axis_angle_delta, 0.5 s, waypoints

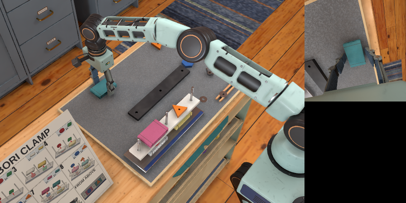R 719 102 34, 0 0 -100, 100 -4 0, 70. Base. Camera -1 648 1064, 40 -47 -79, -75 -66 0

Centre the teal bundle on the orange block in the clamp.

position: 0.0 0.1 0.0; gripper: 3.0
base: 0.0 0.0 0.0
